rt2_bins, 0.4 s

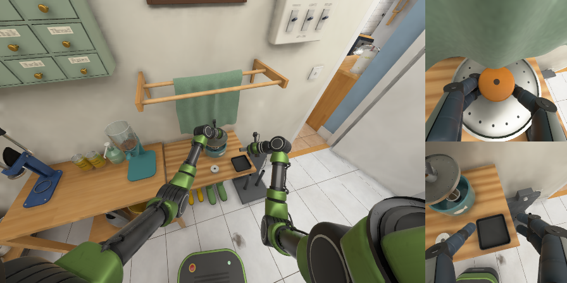R 632 -279 167, 61 2 -79, 3 -100 0, 69, tips 0 -44 145, 12 42 147, -12 42 147. L 783 -96 155, 66 -5 -75, -7 -100 0, 23, tips 0 22 144, 12 -16 146, -12 -20 146. Camera 114 -10 823, 67 -7 -73, -10 -99 0

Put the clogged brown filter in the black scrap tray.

0 149 167 121 127 130 135 113 128 128 128 128 128 128 128 128 128 117 170 132 131 131 121 238 128 128 128 128 128 128 128 128 128
